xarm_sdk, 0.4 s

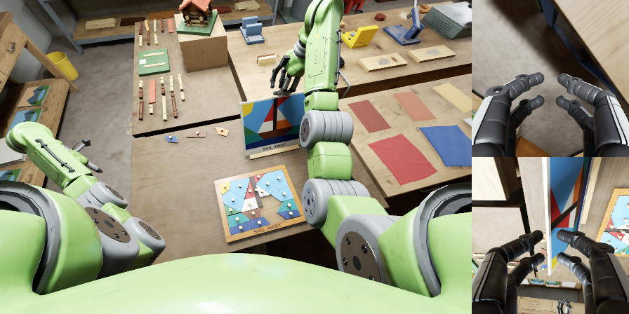R 653 -161 304, 4 26 -96, -96 -25 -11, 17, tips 18 -16 147, 18 17 147, -18 16 146, -18 -17 147. L 382 591 110, 0 0 -100, -49 -87 0, 17, tips 18 17 146, 18 -16 146, -18 -16 146, -18 16 146. Base. Head 0 62. Camera 99 2 786, 47 0 -88, 0 -100 0
right.set_servo_cartesian([653.2, -161.0, 304.0, -173.6, 13.9, -73.7])
right.set_gripper_position(114)
right.move_thumb(18.4, -16.4, 146.6)
right.move_index(18.4, 16.5, 146.5)
right.move_middle(-18.4, 16.4, 146.3)
right.move_ring(-18.4, -16.7, 146.5)
left.set_servo_cartesian([381.6, 590.7, 110.0, 180.0, 0.0, -29.4])
left.set_gripper_position(116)
left.move_thumb(18.2, 16.8, 146.2)
left.move_index(18.4, -16.4, 146.2)
left.move_middle(-18.4, -16.2, 146.0)
left.move_ring(-18.4, 16.1, 146.2)
base.move(0.0, 0.0, 0.0)
head.move(0.3, 62.0)

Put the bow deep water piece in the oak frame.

right.set_servo_cartesian([650.6, -165.3, 305.0, -173.8, 13.6, -75.2])
right.set_gripper_position(116)
right.move_thumb(18.4, -16.6, 146.6)
right.move_index(18.4, 16.2, 146.7)
right.move_middle(-18.4, 16.6, 146.3)
right.move_ring(-18.4, -16.6, 146.7)
left.set_servo_cartesian([387.0, 585.3, 109.2, 179.9, 0.0, -28.9])
left.set_gripper_position(117)
left.move_thumb(18.2, 16.6, 146.2)
left.move_middle(-18.4, -15.6, 146.0)
left.move_ring(-18.4, 15.7, 146.2)
base.move(0.1, 0.1, 0.0)
head.move(0.4, 61.8)
